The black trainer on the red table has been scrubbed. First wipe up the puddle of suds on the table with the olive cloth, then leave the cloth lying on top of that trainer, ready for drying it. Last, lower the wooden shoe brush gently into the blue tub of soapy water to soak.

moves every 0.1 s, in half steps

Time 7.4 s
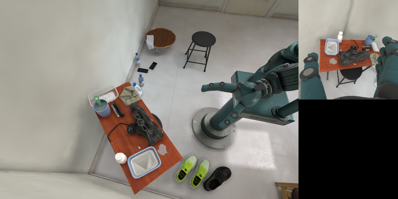C559 R560611312411539477465472590126t500424645i535574647m512574647r488574647l465574647

hold
Ri500503499l500503499
Ri500511495l500511495
Ri500520489l500520489
Ri500519489l500519489
Ri500516489l500516489
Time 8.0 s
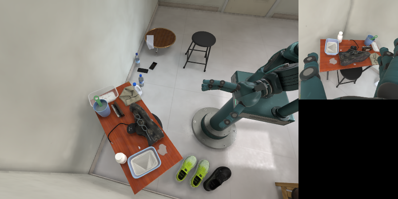C559 R560611312411539477465472590126t500424645i535593636m512574647r488574647l465593636

Ri500511491l500511491
Ri500507494l500507494
hold
hold
R494504505t500504500m500496500r500496500
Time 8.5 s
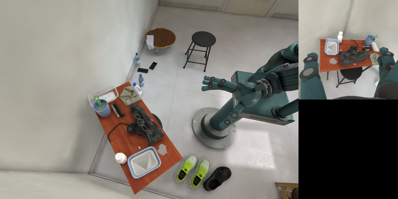C559 R560611312411539477465472590126t500424644i535602629m512573647r488573647l465602629

R486512511t500507500m500493500r500493500
R469524526499498498500t500510500m500491500r500491500
R453536538499498496500t500510499m500490499r500490499
R437548552498498494500t500508500m500499500r500499500
R428556557498496494500t500505501i500499502m500496501r500496501l500499502
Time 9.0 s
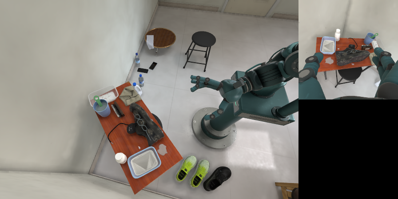C559 R549619320412541476463474589108t500436645i535602629m512563647r488563647l465602629

R424560562498496494500t500496500i500501500m500498500r500498500l500501500
R422560563498496494500t500499499
R422560563498496494500t500503499m500497499r500497499
R422560563498496494500
R423560560498496494500t500503500m500498500r500498500
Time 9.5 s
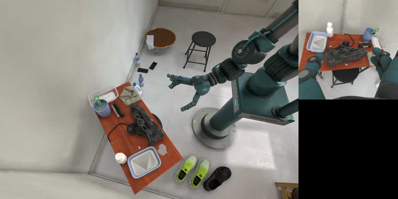C559 R530635336415545472459478588102t500438645i535601630m512558647r488558647l465601630

R424560562498496494500t500512501i500499501m500490501r500490501l500499501
R424562562500496493500t500500499i500501499m500501500r500501500l500501499
R422562563500496493500t500500499i500502498m500503500r500503500l500502498
R423560560498496494500i500502498l500502498
R422562563498498494500
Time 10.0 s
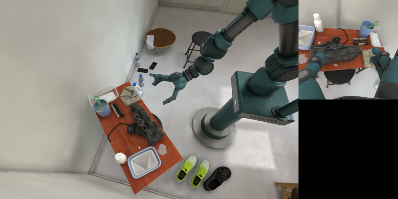C559 R510650352419550469455481587100t500440644i535601631m512558647r488558647l465601631

R424562562498498494500
R424560562498496494500i500503497l500503497
R422560563498496494500
R421560562498496494500
R421562562498498494500
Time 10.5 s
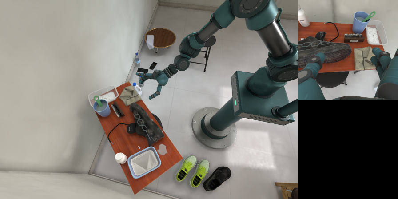C559 R491666368423554465451485586100t500440644i535601631m512558647r488558647l465601631

R424560562498498494500
R424562562499498496500
R424560562499496496500
R428558557499498496500
R437548550499498496500
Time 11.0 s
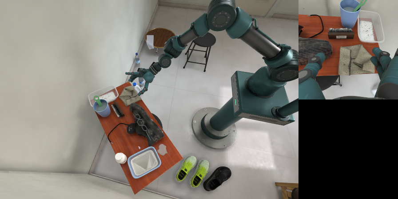C559 R472681383427557463448489585100t500440644i535601631m512558647r488558647l465601631

R455536536498498497500
R471522524
R485512514
hold
hold
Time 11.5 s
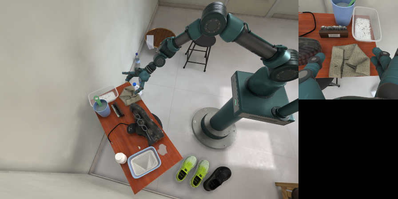C559 R467685388428557462447490584100t500440644i535601631m512558647r488558647l465601631

hold
R492518499t500502501i500502498m500499500r500499500l500502498
R483538498t500505501m500496500r500496500
R473564498
R469574498t500504500m500496500r500496500
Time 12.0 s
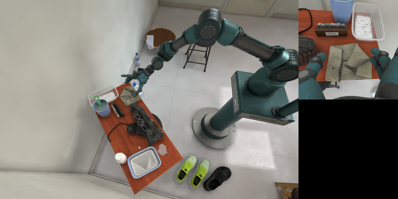C559 R463694387428557462447490584094t500443645i535600631m512555647r488555647l465600631

R473578498m500497500r500497500
R482568499
R490556500i500502498m500498500r500498500l500502498
R497548500t500508500i500499500m500492500r500492500l500499500
R500528500t500501500i500503497m500499500r500499500l500503497
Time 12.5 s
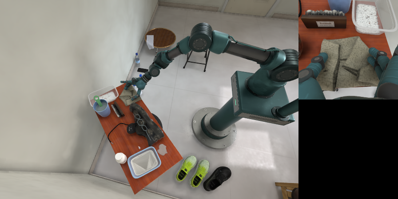C559 R459709387428557462447490584084t500447645i535598634m512549647r488549647l465598634

Rt500505500i500503497m500497500r500497500l500503497
Rt500498500m500503500r500503500
hold
Ri500506494
R500504500
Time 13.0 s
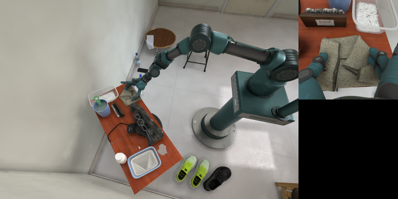C559 R459709387427557462448490585087t500447645i535598633m512551647r488551647l465598634

R500510500
R500516500i500504496
R500518500
R502514499t500503500m500497500r500497500l500505496
R502508499503498500500t500505500i500504497
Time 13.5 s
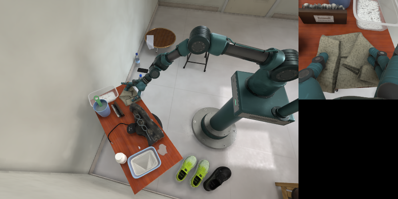C559 R460713387427557462447490584085t500448645i535599633m512550647r488550647l465599633

Rt500515500i500501499m500489500r500489500l500502498
R500502500503498500500t500525498i500498502m500482499r500482499l500497502
R501502502504498502500t500528496i500494505m500480498r500480498l500494505
Rt500525495i500494505m500483498r500482498l500494504
R498500501502498503500t500523494i500494505m500482497r500482497l500496503
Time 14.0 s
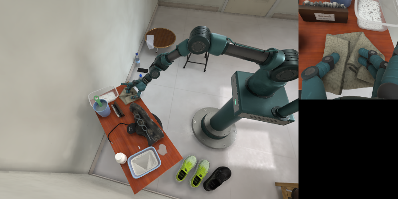C559 R460713387428557462446487583034t500475642i535595636m512527645r488527645l465592638

R497500500501498502500t500514497i500494504m500488498r500488498l500496503
R500500500503498500500t500507499i500497502m500494499r500494499l500499501
R500500500503498500500t500495502i500504497m500504501r500504501l500505496
R500500500504498502500t500489504i500509493m500508503r500508503l500505496
Rt500487504i500511491m500509503r500509503l500510491
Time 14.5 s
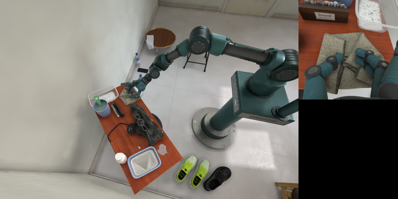C559 R460713387427557462445484582028t500478642i535596635m512524646r488524646l465593637

R500500500501498502500t500494503m500502502r500502502l500510491
R500500500501496502500t500498501m500500501r500500501
R500500500503496500500t500507499i500499500m500494499r500494499l500505496
R502498499504498502500t500516495i500494505m500487496r500487496l500501499
Rt500524490i500494505m500481493r500481493l500497502
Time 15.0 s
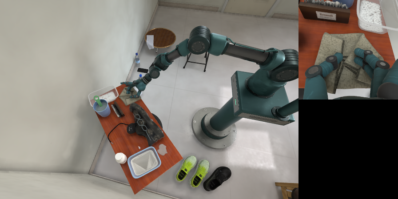C559 R460713387428557462443482580017t500482642i535598633m512517645r488517645l465598633

R500500500503498500500t500522491i500494505m500483494r500483494l500494505
R498500501503498500500t500517493i500494505m500488496r500488496l500494505
R500498500504498502500t500511497i500493505m500492499r500492499l500493505
Rt500488508i500508493m500509506r500509506l500508493
R500498500501498502500t500490508m500506506r500506506
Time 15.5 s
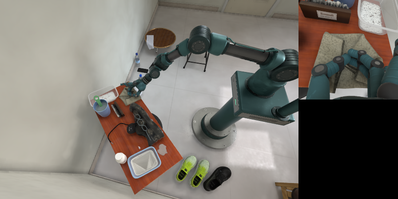C559 R460712387428558462442480579000t500493640i535596635m512509644r488509644l465593637

R498498501501498502500t500493506m500503504r500503504
Rt500499503m500498501r500498501
Rt500502501m500495500r500495500
Rt500504501m500495500r500495500
Rt500504500m500495500r500495500l500504496
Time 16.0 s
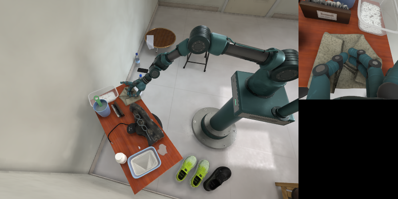C559 R460712387427557462442479579000t500491644i535602629m512507647r488507647l465599633

Rt500505500m500495500r500495500
Rt500505500m500495500r500494500
Rt500505500m500495500
Rt500506497i500500501m500494497r500494497
Rt500516492i500497503m500486493r500487493l500501499
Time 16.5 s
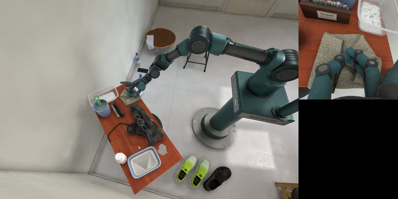C559 R460712387427557462442479579000t500494645i535602629m512503647r488502647l465598633

Rt500524486i500494505m500480489r500480489l500498501
Rt500524485i500494505m500479489r500480489l500496503
Ri500494505l500496503
Ri500494505l500497502
Ri500494504m500481489l500501500
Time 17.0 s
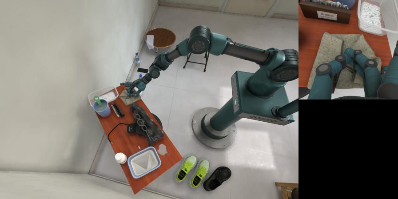C559 R460712387427557462442479579000t500497643i535594637m512501647r488501646l465589640

R500496500t500515491i500499501m500488493r500488493l500504497
R500492500499502498500t500506497i500506495m500495497r500495497l500510492
R500490500t500495501i500509493m500505500r500505500l500508494
R500490500496502498500t500497501i500508493m500502500r500502500l500509493
R500492500496502498500t500495501m500504500r500505500l500506495
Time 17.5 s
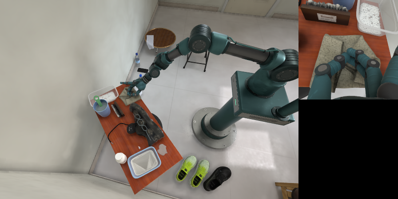C559 R460710387428557462443481580000t500494644i535599632m512505647r488504646l465600631

R500494500t500497500i500504496m500501500r500502500
R499496498499502498500t500494500i500504497m500504500r500505500
R500498500497502500500t500498500m500501500r500501500
R500500500496502498500t500495500m500504500r500504500
Rt500498500i500501499m500502500r500501500
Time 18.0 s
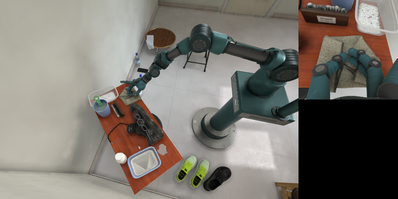C559 R460710387428557461444484581001t500489644i535603629m512508647r488509646l465602630

R500500500499502498500t500495500m500505500r500504500
R500500500497502500500t500498500m500502500r500501500
R500500500496502498500t500495500m500504500r500504500
Rt500498500m500501500r500502500
R500498500499502498500t500495500m500504500r500505500
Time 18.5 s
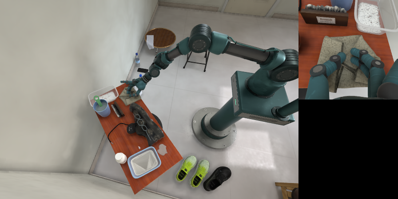C559 R460710387428557461445486582009t500485644i535603629m512512647r488513646l465602630

R500498500497504500500t500498500m500502500r500502500
Rt500496500m500505500r500504500
R500502500496502498500t500498500m500502500r500501500
Rt500495500m500504500r500504500
R500502500499502498500t500498500m500501500r500501500
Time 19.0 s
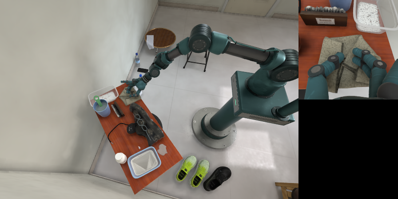C559 R460710387428557461446488584018t500481644i535603629m512517647r488517646l465602630

R500504500499502498500t500495500m500504500r500504500
R500506500497502500500t500493500m500507500r500507500
R500508500497502500500t500490500m500510500r500510500
R500510500t500488500m500511500r500511500
R500512500t500487500m500511500r500512500
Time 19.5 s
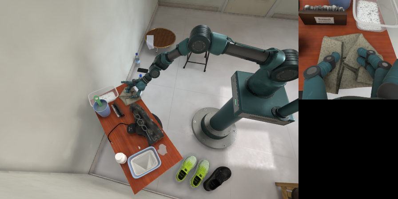C559 R460712387427557462447490585039t500471645i535603629m512528647r488528647l465602630

R500514500t500487500m500511500r500512500
R500512500t500487500m500512500r500512500
R500510500t500487500m500512500r500512500
R500506500t500484500m500512500r500512500
R502506499t500479499m500512500r500514500
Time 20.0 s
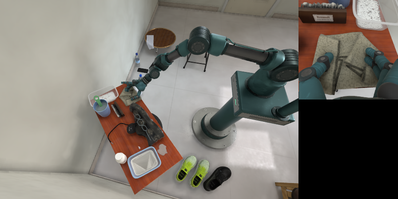C559 R459713387427557462448490585071t500457645i535603629m512546647r488546647l465602630

Rt500479499r500510500
Rt500481498
Rt500485498r500501500
Rt500489498
Rt500492498r500499500
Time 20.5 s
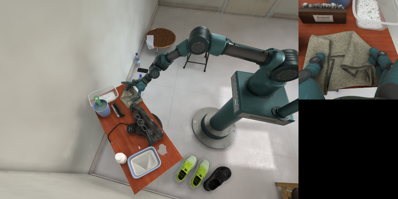C559 R459713387427557461448491585094t500440644i535603629m512552647r488553647l465602630

Rt500495499
Rt500497499
Rt500506501i500499501m500499500r500498500
Rt500513502i500496504m500494500r500494500l500498502
R502506499503498500500t500522501i500494505m500487500r500488500l500496504
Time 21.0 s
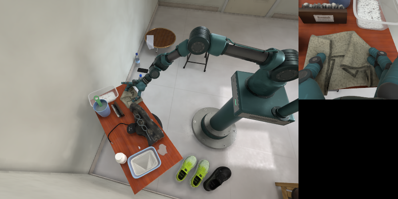C559 R460713387428557461447491585087t500444644i535601631m512549647r488549647l465602630

R500506500506498501500t500531499i500494505m500480499r500481499l500493506
Rt500530497i500494505m500481498r500481498l500493506
R500506500504498502500t500526496i500494505m500484498r500483498l500493505
R501506502504498502500t500520495i500493505m500487497r500487497l500492506
R502504499504498502500t500518495m500486497r500485497l500496503
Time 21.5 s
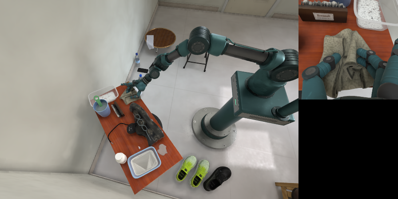C559 R460714387427557462446487583029t500477641i535591639m512523644r488525644l465595635

R500504497503498500500t500507498i500500499m500495499r500493499
R500504497501496502500t500496502i500509494m500503502r500502502l500502499
R502504499501496502500t500485504i500511492m500513503r500512503l500507494
R502504499503498500500t500490504i500510492m500507502r500507503l500508493
R500504500503498500500t500490503i500506495m500504501r500506502l500504496
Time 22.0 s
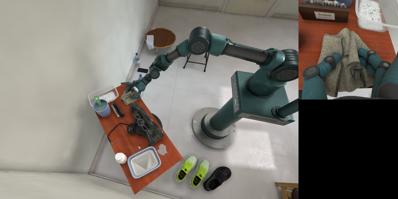C559 R460714387427557462445485582035t500474643i535600631m512528646r488528646l465599632

R502504499503498500500t500497503m500499501r500500501l500504496
R502504499503498500500t500497501
R502504499503498500500t500507499i500498501m500494499r500493499l500503497
R500504500503498500500t500516495i500495504m500486496r500485496l500501500
R500504500504498502500t500524491i500494505m500480493r500479493l500497502
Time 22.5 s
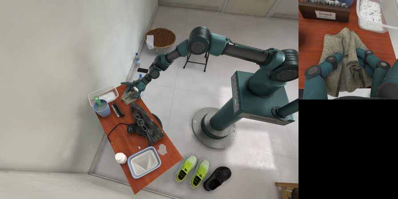C559 R460714387428557462444483581019t500481642i535599632m512518644r488519645l465598634

R500502500504498502500t500521492i500494505m500483495r500482494l500495504
Rt500516494i500494505m500488497r500487496l500494505
R502500499503498500500t500513495i500493505m500491498r500489497l500493505
R502500499504496502500t500513495i500493504r500488497l500495503
R500500500i500493504m500490497l500497502
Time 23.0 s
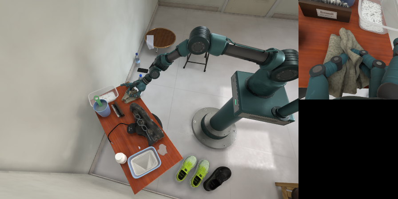C559 R460713387428558462442479579003t500490640i535589639m512510643r488512644l465589640

R498500501501498502500t500514494i500493504r500487496l500496502
Rt500515493i500493504m500489496r500486495l500495503
R500500500i500493504m500488496l500496502
Rt500516492i500494503m500488495l500496502
Rr500486494
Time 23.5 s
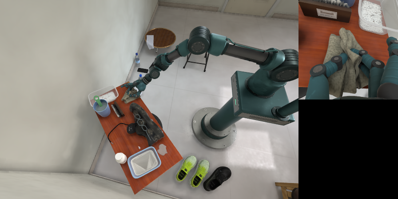C559 R460713387428557462442479578002t500490641i535580644m512510644r488511644l465583643

Ri500497501m500488495r500485494l500497501
Rl500497501
Rt500517492l500497501
R500486500l500497501
R499464498
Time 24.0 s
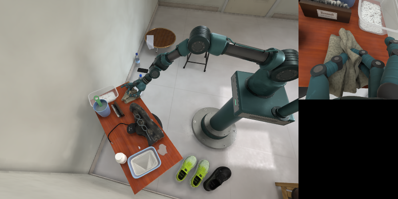C559 R460712387428557462442479578002t500491641i535577645m512510644r488511645l465578645

R502434496m500487494
R509414488503498500500t500517491m500486494
R513398480507494502500r500484493
R517392472511490504500
R522388469512490506500
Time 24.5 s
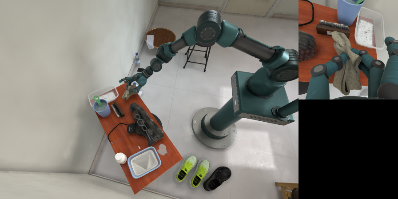C559 R463689383428557462439473575002t500491641i535577645m512510644r488511645l465578645

R527388462510490507500
R534398452510490507500
R545410436512490506500
R550430430515488506500
R548452431520482510500
